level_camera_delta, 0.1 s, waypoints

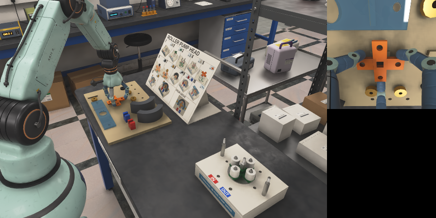R -253 658 1027, 0 100 0, 5 0 100, 67, tips 0 -40 146, 34 18 146, -41 23 146. Base. Camera 691, -2 58 82, 100 3 0

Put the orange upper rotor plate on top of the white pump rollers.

R501493499500499500476t500517496i478490493m527486493 B500500500
